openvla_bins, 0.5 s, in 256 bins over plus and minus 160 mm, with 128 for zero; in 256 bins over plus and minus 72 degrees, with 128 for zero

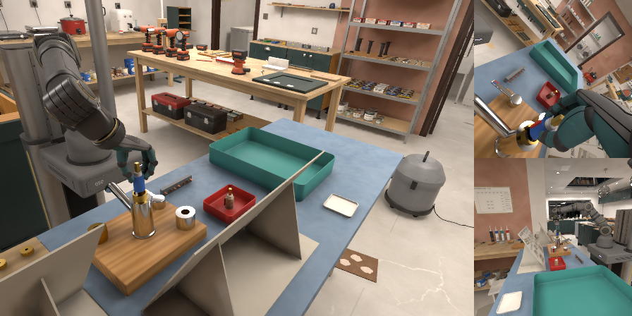R -219 39 659, -4 89 45, 72 -28 63, 17, tips 13 24 104, 20 54 106, 5 54 105. Base. Camera 560, 6 -88 -47

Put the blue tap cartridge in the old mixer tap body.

127 134 132 127 125 127 9 128 128 128 128 128 128 128 128 128 128 128 128
